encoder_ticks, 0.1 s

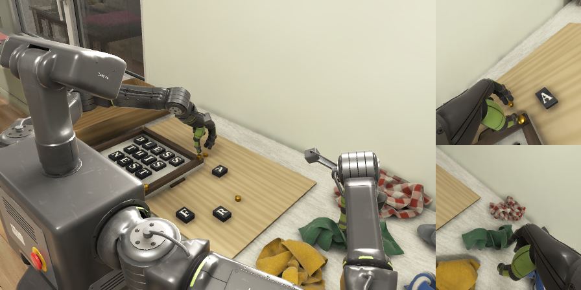R joints 95 78 -78 108 -103 74 -148, 483 -385 156, -1 0 -100, 100 -2 -1, 29, tips 15 16 124, 15 77 126, 6 43 74, -10 40 66, -22 39 59. L joints 90 40 -88 100 58 -74 63, 566 151 72, -1 0 -100, -100 0 1, 27, tips 16 -25 125, 24 -68 125, 6 -68 125, -10 -40 66, -22 -39 59. Torso joints 301. Base. Camera -211 -552 724, 66 54 -52, 66 -75 5
3130,2933,1162,3275,879,2895,364,29,15,16,124,15,77,126,6,43,74,-10,40,66,-22,39,59,3069,2504,1051,3180,2709,1203,2767,27,16,-25,125,24,-68,125,6,-68,125,-10,-40,66,-22,-39,59,301,0,0,2048

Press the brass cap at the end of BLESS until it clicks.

3131,2934,1163,3275,879,2895,364,30,15,16,124,15,77,125,6,43,74,-10,40,66,-21,39,60,3064,2500,1057,3123,2715,1231,2719,30,15,-24,125,24,-69,125,6,-69,125,-10,-40,65,-21,-39,59,301,0,0,2048
